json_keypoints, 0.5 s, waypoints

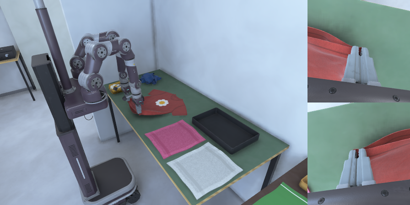R 344 -100 854, 1 0 -100, -1 100 0, 4. L 342 113 855, 2 -1 -100, 0 100 -1, 4. Base. Camera -68 -1203 1629, 37 77 -52, 88 -48 -7
{"right": {"points": [343.7, -100.0, 974.1, 344.5, -112.1, 854.1, 344.3, -88.0, 854.1]}, "left": {"points": [339.2, 113.5, 974.8, 341.5, 124.8, 854.8, 341.6, 100.7, 854.9]}, "base": [0.0, 0.0, 0.000]}

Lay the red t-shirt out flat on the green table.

{"right": {"points": [331.5, -86.7, 1166.8, 345.9, -99.8, 1047.7, 345.8, -74.6, 1047.6]}, "left": {"points": [325.5, 126.6, 1168.5, 341.4, 138.9, 1049.5, 341.5, 113.4, 1049.6]}, "base": [-0.1, 0.0, 0.000]}
